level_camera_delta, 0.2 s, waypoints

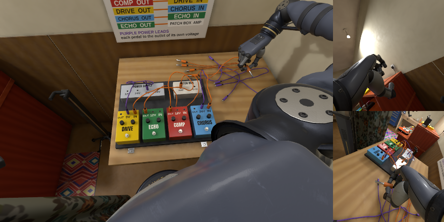R 336 453 454, 8 97 -22, -94 0 -33, 2, tips 18 34 106, 18 57 108, 7 45 63, -10 43 56, -22 42 51. L -505 301 155, -50 51 71, 29 86 -41, 33, tips 16 -14 110, 15 -80 110, 6 -43 74, -10 -40 66, -21 -39 60. Base. Head -35 60. Camera 597, 0 87 49, 100 0 0

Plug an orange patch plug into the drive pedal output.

R467464519510505504498t502510495i502491494m500501499r500500500l500500500 L500500500500500500499t500500500i500500500m500500500r500500499l500500500
